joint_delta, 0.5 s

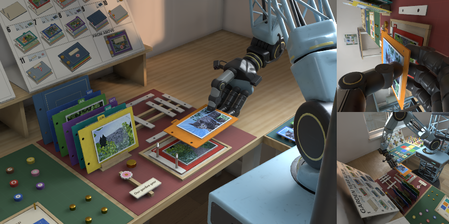R joints 19 44 -20 116 50 92 9, 501 -88 89, -11 91 -39, 3 -39 -92, 0, tips 0 4 168, 30 24 177, 0 25 177, -30 25 177. Torso joints 361. Camera -335 735 747, 68 -54 -50, -62 -78 0

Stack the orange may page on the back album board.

R475479516544524469502500t500510495i500487495m500485494r500486495
